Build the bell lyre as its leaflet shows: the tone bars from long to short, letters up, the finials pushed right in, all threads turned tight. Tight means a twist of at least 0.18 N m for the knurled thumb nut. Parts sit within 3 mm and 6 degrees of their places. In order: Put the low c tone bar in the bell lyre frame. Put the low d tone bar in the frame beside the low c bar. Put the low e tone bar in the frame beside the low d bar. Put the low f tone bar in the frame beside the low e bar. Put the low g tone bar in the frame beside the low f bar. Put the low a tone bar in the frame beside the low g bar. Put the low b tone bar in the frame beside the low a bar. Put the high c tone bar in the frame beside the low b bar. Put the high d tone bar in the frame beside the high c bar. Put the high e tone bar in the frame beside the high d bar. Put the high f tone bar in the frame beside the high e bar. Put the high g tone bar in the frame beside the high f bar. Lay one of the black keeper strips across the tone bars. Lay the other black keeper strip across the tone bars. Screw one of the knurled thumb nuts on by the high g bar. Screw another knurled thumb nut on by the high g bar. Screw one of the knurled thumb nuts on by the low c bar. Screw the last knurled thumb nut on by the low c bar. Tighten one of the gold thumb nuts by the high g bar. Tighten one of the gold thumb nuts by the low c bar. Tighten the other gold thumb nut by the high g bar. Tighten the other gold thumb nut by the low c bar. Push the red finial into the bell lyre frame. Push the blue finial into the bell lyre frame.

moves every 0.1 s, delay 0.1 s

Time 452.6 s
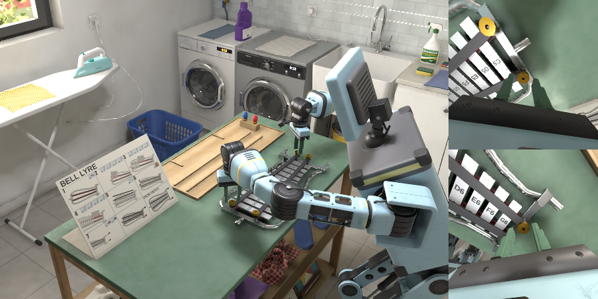C530 R578763702500600500468500595037e644719739 L503763609500600500402500481037e545714545

R501506500500496500500 L500505500500497500500
R500503500500498500500 L500503500500499500500
hold
hold
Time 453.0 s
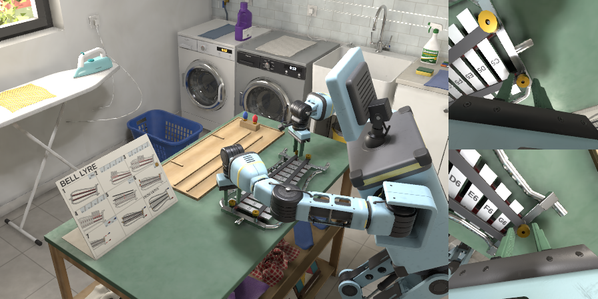C530 R578766702500600500460500592037e645719739 L503766609500600500403500475037e545715544

hold
R500500500500523500483 L500500500500523500482
R500500500500547500500 L500500500500546500500
R500500500500555500500 L500500500500555500500
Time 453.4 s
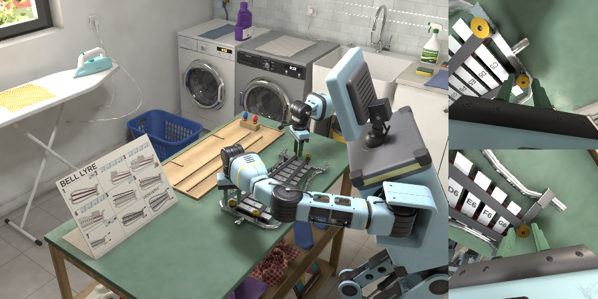C530 R578766702500600500493500600025e645719739 L503766609500600500400500508025e545715544

R500500500501555500500 L499500500500555501500
R500500500501556499500 L499500500500555501500
R500500500501556499492e500498501 L499500500500556500492
R500500499500556500500 L499500500500556500500
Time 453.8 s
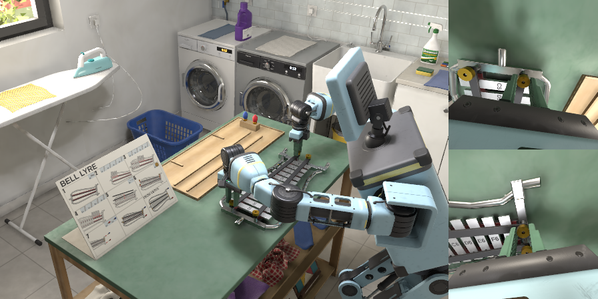C530 R578766702500600500569500572024e645719739 L504766609500600500439501579024e545715545

R500500499501556500500 L499500500500556501500
R500500499501555499500 L499500500500556501500
R500500499500555499500 L499500501501555500500
R499499499500555500500 L499500501501555500500
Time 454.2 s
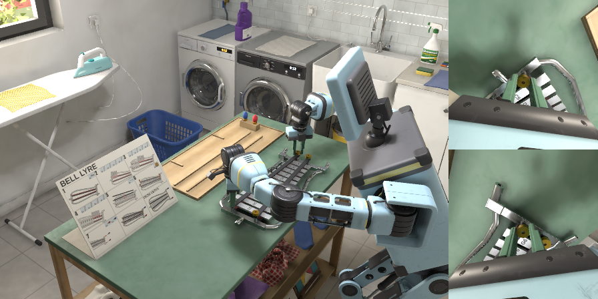C530 R578766702500600500600500508024e645719739 L504766609500600499508501600024e545715544

R499499499500556500500 L499500501501556501500
R499499499501556500500 L499500501501556501500
R499499499501555500500 L499500501500555500500
R499499499500555500500e499497501 L499499501500555500500
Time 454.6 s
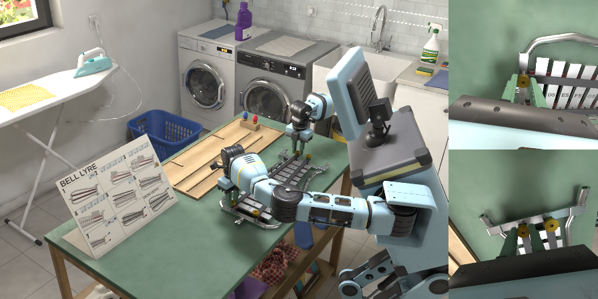C530 R578766702500600500565500424024e645719739 L503766608500600499585500553024e545715545

R499499499500556500500 L499499501501556500500
R499499500501556500500 L499499501501556500500
R499499500501555500504 L499499501501555500500
R499499500501555500500 L500499501501555500500
